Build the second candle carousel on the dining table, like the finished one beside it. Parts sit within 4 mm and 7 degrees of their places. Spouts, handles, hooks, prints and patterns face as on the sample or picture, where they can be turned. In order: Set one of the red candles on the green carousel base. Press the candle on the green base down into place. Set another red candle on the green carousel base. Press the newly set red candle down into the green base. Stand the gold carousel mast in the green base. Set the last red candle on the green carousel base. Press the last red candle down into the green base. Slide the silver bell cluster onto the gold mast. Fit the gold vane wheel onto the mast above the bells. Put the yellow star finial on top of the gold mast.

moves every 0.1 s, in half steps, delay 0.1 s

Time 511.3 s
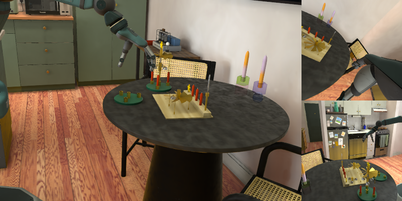C521 R489568514500600500599500485096t515488623i521606624m504606625e372508527

hold
B500500497
B500500489
B500500477
R501500497 B500500466
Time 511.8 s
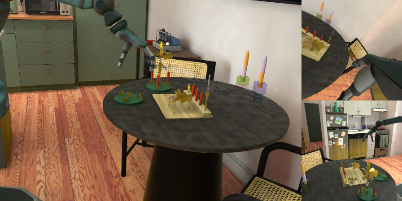C521 R488568511500600500599500483096t515488623i521606624m504606625e372508527

B500500457
B500500448
R499500498 B500500439
B500500433
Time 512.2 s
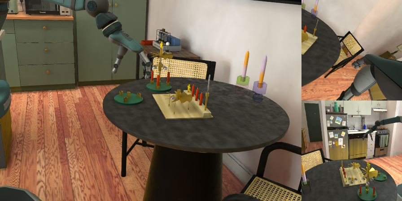C521 R484568487500600500595500469096t515488623i521606624m504606625e372508520

B500500428
B500500425
B500500422
B500500422
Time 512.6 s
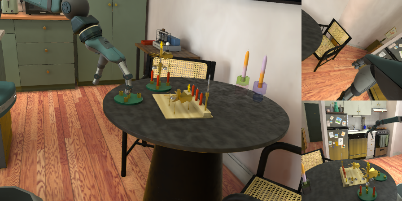C521 R471568451500600500586500449096t515488623i521606624m504606625e369508509

B500500423
B500500426
B500500430
B500500436
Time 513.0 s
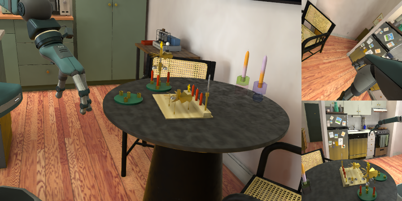C521 R450569418500600500572500430096t515488623i521606624m504606625e364508498

B500500443
B500500452
R500500500 B500500462
B500500471
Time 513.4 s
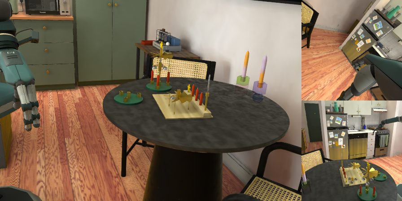C521 R430569399500600500559500420096t515488623i521606624m504606625e358508491

R501500502 B500500482
hold
R501500502 B506500500
B517500501
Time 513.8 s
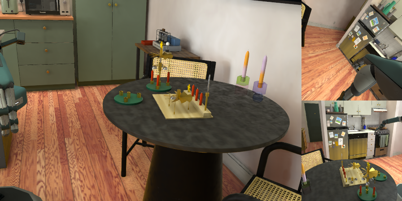C521 R425568394500600500556500417096t515488623i521606624m504606625e356508489

B530500501
B541500501
B549500500
B556500500
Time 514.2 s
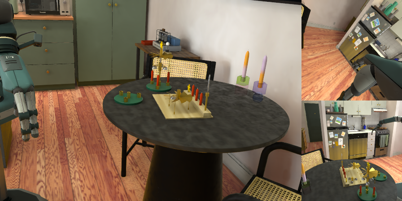C521 R439568389500600500556500417096t515488623i521606624m504606625e367508484

B561500500
B564500501
B564500501
B561500501
